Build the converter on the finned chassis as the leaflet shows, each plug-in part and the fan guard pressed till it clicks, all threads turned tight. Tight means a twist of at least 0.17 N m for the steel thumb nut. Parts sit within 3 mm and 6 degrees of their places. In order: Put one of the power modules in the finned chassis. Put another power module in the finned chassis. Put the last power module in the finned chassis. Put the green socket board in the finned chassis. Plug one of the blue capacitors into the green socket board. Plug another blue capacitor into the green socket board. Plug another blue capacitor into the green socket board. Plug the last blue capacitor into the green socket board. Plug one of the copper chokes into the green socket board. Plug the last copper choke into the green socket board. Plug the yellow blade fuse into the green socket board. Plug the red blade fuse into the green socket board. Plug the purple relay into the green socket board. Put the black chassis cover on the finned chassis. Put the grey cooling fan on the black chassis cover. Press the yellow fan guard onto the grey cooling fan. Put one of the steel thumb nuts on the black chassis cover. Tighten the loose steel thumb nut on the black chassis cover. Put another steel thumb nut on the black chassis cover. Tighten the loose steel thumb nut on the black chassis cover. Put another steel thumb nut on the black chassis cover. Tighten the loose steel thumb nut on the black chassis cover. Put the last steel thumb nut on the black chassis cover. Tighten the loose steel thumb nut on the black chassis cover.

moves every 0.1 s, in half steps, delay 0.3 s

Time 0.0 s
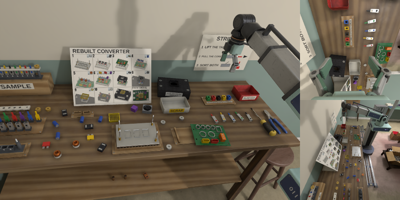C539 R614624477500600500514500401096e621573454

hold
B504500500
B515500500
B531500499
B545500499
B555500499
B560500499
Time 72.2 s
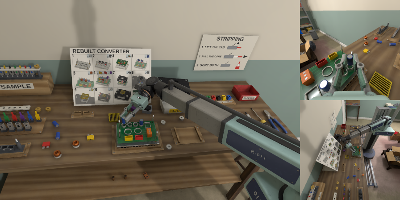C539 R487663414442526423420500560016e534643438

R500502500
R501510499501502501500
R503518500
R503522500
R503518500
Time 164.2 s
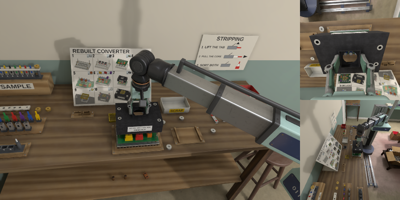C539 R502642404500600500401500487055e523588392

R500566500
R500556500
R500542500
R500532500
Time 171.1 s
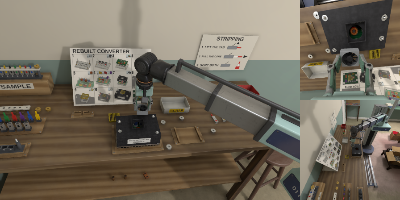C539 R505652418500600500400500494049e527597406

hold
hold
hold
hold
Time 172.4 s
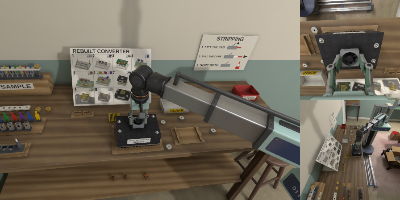C539 R502657404500600499401500486049e524602392

R500502500
R500502500500500500510
R501500501500500500506
hold
R500500500
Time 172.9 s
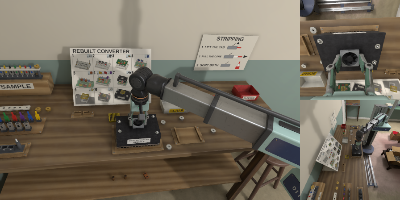C539 R502659404500600500401500486049e523603392

R500496500
R496476504
R487456512500500500504
R462456539
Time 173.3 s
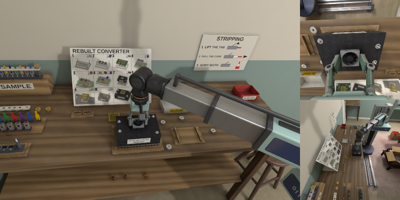C539 R502659404500600500401500486055e524603392

R435472565500498500508
R412500590
R399522600500498500504
R396538602500498500500
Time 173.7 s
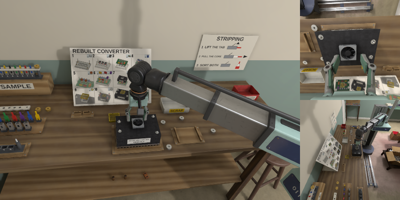C539 R500654406500600500401500486059e522599394

R399550600500496500500
R412570590
R428588575
R451594550503498500500
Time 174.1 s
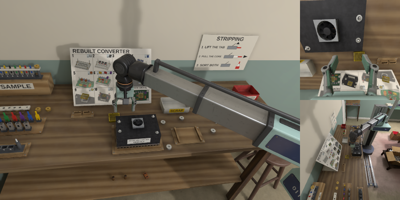C539 R486655420500600499401500485067e507600408

R471584528
R488556511
hold
hold
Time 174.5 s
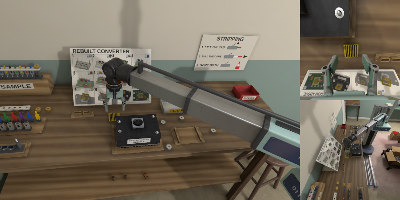C539 R473669433500600499401500483067e494610420

R500504500
hold
hold
R501518499
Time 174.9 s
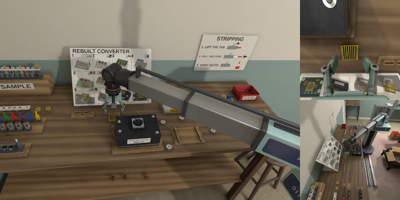C539 R472674434500600500402500483067e493617421

R501536499499502501500
R501550499
R501550501
R500536500
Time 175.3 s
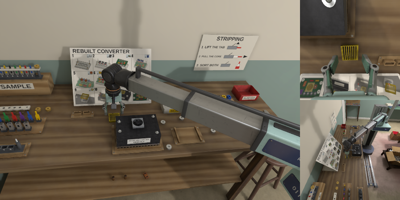C539 R472675434500600500402500483067e493617421

hold
hold
hold
R500500500500500500460
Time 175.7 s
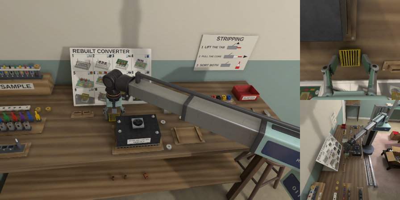C539 R472683434500600500401500484067e493624421

R500500500500500500460
R500500500500500500460
R500500500500500500460
R500500500500500500490
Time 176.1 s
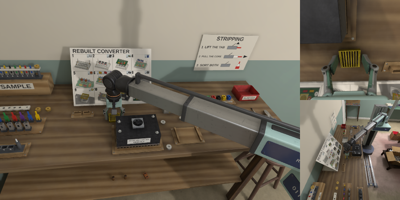C539 R472683434500600500401500484061e493625421

R500500500500500500490
R500500500500500500490
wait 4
R500478500
R501454499
R507420493
R514398486
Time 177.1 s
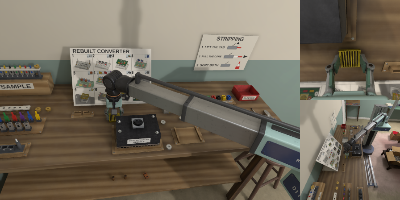C539 R472683434500600500401500484054e493624421

R527386474
R541386458
R558402442500502500500
R574422427
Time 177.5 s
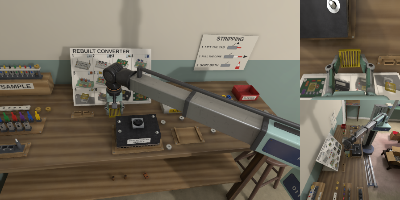C539 R473674433499600500401499484054e494616420

R585446416499504499500
R591466410
R594478407
R590486409
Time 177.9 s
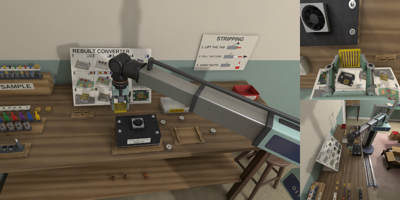C539 R482656424499600500401499484054e502601412

R574496424
R555506445500502500500
R533510468
hold
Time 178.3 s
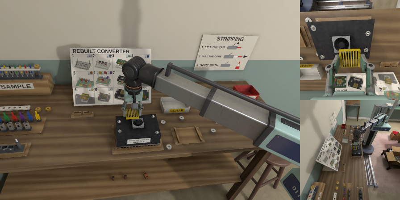C539 R496652410500600500401500485054e516597399

hold
hold
hold
R499510499
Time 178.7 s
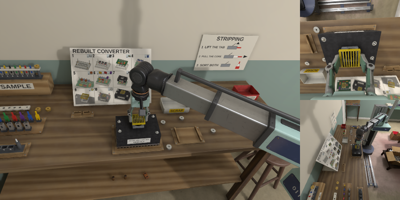C539 R502653404500600500401500486054e524598392

R499520499500498500500
R499526499
R500526500
R500522500
R500522500
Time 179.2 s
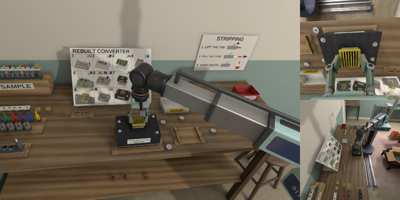C539 R502655404500600500401500486054e524599392

R500520500
R500524500
R500526500
hold
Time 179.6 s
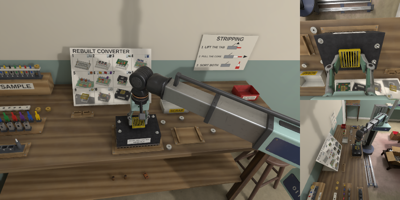C539 R502658404499600500401499485054e524602392

hold
R500516500
R500506500500500500500
R500498500
R500490500
R500488500
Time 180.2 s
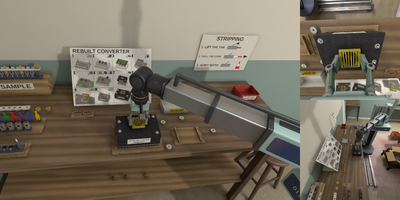C539 R502658404499600500401499485054e523603392

hold
hold
hold
hold
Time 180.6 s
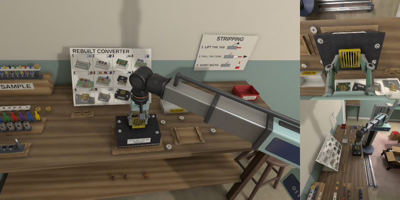C539 R502658404500600500401500485054e524602392

R500504500
R500510500500500500510
R500510500500500500506
hold
hold
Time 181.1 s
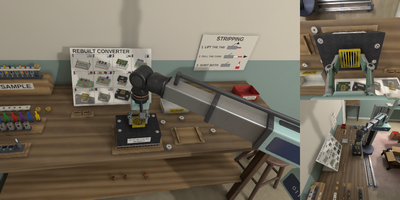C539 R502657404500600500401499485054e524601392

R500496500
R501476501500498500500
R506452503500492500500
R514438509500478500500
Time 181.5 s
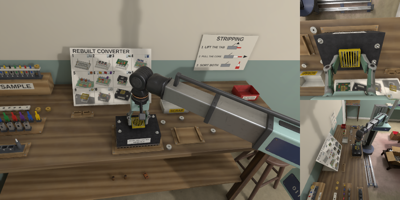C539 R502658404500600500401499485060e524602392

R525440518500462500496
R536458526500444500500
R546476534501428499491
R553498538501416499500
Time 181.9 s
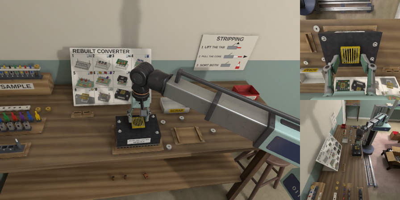C539 R502654404499600500401499483060e524597392

R557512542501410499496
R558522544500408500500
R557526542500408500495
R557528542500408500500
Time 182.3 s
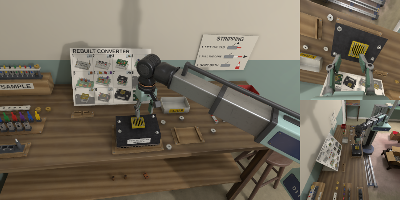C539 R509647409500600500414500450051e530593396

R557530542500408500496
R558530544501408499500
R558530544501406499500
R558536544501406499500
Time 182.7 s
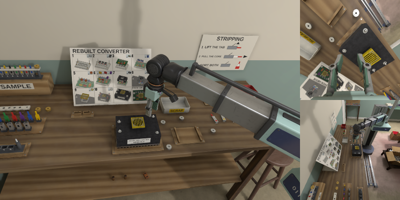C539 R518651416500600500448500415042e538596401

R557546542500408500500
R550564538500420500500
R543576531500434500500
R529582522500454500500
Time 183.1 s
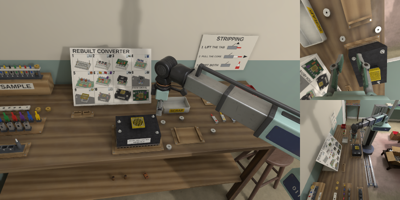C539 R526655422500600500489500401038e546600407

R517576512501472499500
R507552504
R504528502
hold
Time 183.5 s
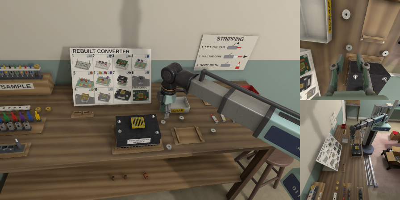C539 R534665427500600500531500405038e553610411

hold
hold
hold
R499520501499500501500
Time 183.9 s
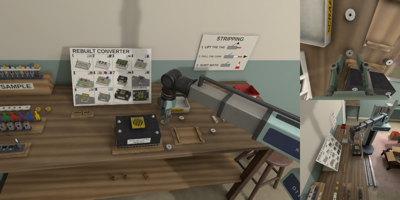C539 R535673428500600500539500408038e553615412

R497538503
R496550504
R497550503
R499536501
hold
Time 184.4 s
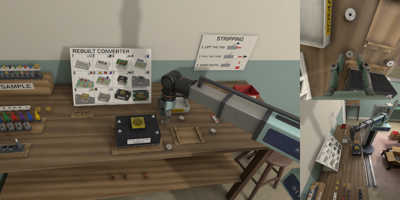C539 R535675428500600500539500408038e554617412

hold
hold
R500502500500502500462
hold
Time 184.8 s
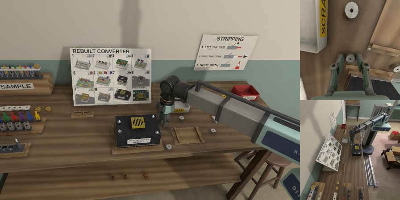C539 R535682429500600500539500408038e553623412

hold
hold
hold
hold
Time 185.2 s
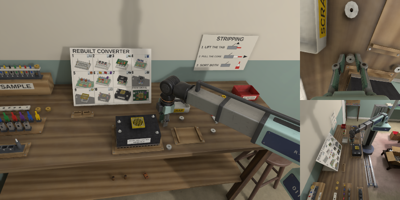C539 R535682429500600500539500408024e553623412

R499474499500498500500
R497444497500496500500
R490404496500488500500
R482378493500480500500
R469378488500468500500
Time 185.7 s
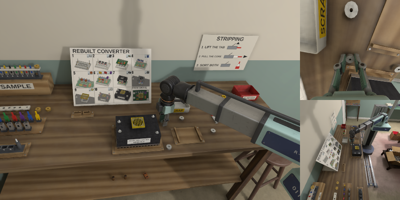C539 R535682429500600500539500408024e553622412

R459388484500456500500
R447408479500442500500
R437422475500430500500
R426438471500420500500
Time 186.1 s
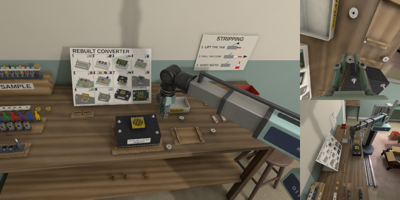C539 R533668428500600500545500410024e551609412

R420452469500414500500
R414468468500410500500
R413480467500406500500
R412490466500406500500
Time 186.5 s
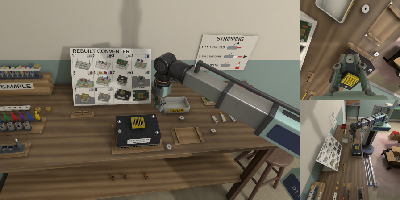C539 R523652424500600500574500432024e543597409

R412496466500406500500
R412500466500406500500
R412502466500406500500
R412502466500406500500
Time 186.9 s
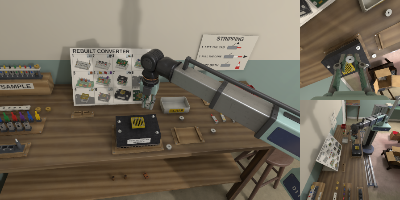C539 R512648420500600500595500470024e530593405

R413502464499406501500
R416510467499408501500
R420520469499416501500
R438536476500436500500
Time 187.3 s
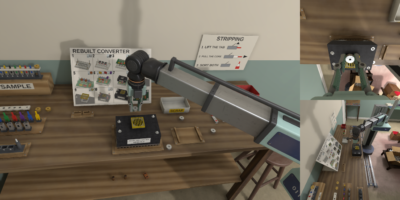C539 R496648414501600500597499526024e517593401

R459548484500456500500
R480540491
hold
hold
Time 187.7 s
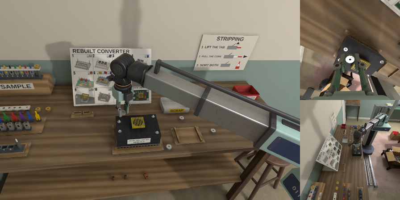C539 R484650409500600500575500566024e505595398

hold
hold
R499510501
R499518501
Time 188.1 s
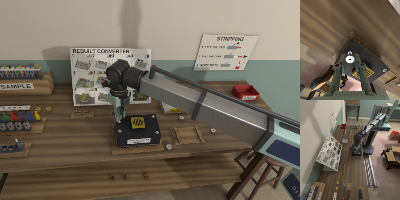C539 R481655408500600500568500573024e503600397

R499522501
R500520500
R500518500
R500516500
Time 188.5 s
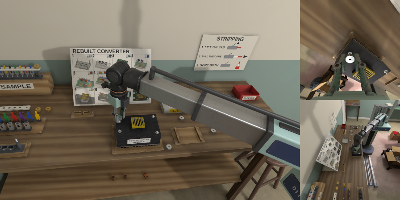C539 R481657408500600500568500573024e503601397

R500512500
hold
hold
R500506500500548500500
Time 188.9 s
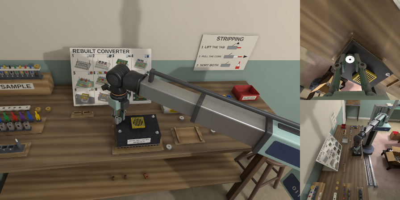C539 R481660408500600500568500573024e503603397

R500506500500598500500
R500506500500640500500
R500506500500658500500
R500506500500664500500
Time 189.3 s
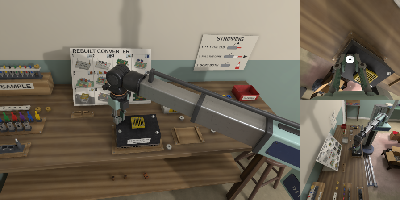C539 R481660408500600500575500566023e503604397

R500506500500666500500
R500506500500666500500
R500506500500668500500
R500506500500668500500
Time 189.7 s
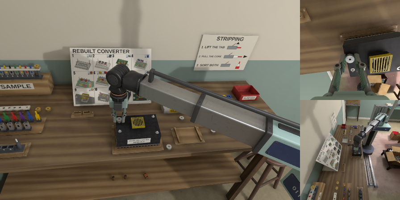C539 R481660408500600500600500501023e503604397

R500506500500668500500
R500506500500666500500
R500506500500666500500
R500506500500666500500
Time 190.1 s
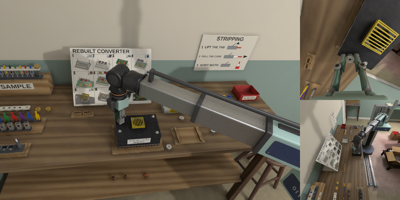C539 R481660408500600500555500417023e503604397

R501506499500668500500
R501506499500668500500
R501506499500668500500
R500506500500666500500
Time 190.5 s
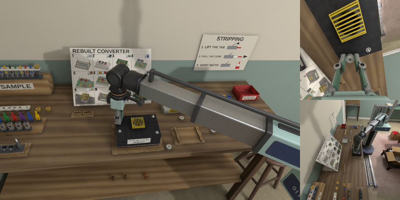C539 R481660408500600500470500404023e503604397

R500506500500666500500
R500506500500668500500
R500506500500668500500
R500506500500668500500
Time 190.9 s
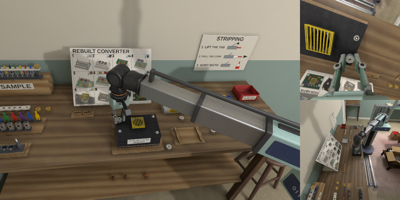C539 R481660408500600500407500463023e503604397

R500506500500666500500
R500506500500666500500
R500506500500666500500
R500506500500668500500
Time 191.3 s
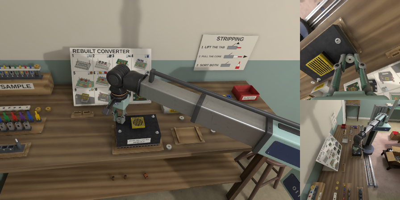C539 R481660408500600500413500549023e503604397

R500506500500660500500
R500506500500618500500
R500506500500570500500
hold
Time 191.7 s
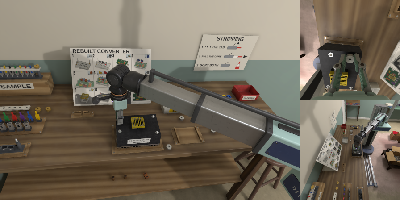C539 R481660408500600500483500599023e503604397

hold
hold
hold
R500506500500500500510
